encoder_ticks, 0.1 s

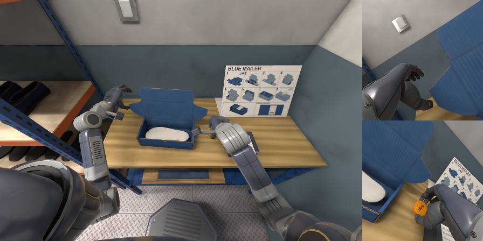R joints 26 29 -61 120 -2 -94 37, 462 -73 108, 19 2 -98, 98 7 19, 36, tips 15 20 124, 22 71 126, 4 71 125, -13 65 121, -28 67 109. L joints 63 20 -31 106 49 -51 -25, 551 371 167, 67 -8 -74, -74 -6 -67, 71, tips 14 -4 125, 21 -89 125, 4 -90 125, -13 -90 122, -27 -91 108. Torso joints 532. Base. Camera 107 13 589, 63 11 -77, 17 -99 0
2340,2374,1356,3416,2028,980,2465,36,15,20,124,22,71,126,4,71,125,-13,65,121,-28,67,109,2764,2274,1694,3257,2604,1466,1766,71,14,-4,125,21,-89,125,4,-90,125,-13,-90,122,-27,-91,108,532,0,0,2048

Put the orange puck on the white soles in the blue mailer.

2189,2432,1375,3362,2007,920,2566,21,16,39,120,21,58,123,4,66,124,-13,66,121,-28,67,109,2763,2274,1693,3255,2604,1467,1766,70,14,-4,125,21,-89,125,4,-90,125,-13,-90,122,-27,-92,109,532,0,0,2048
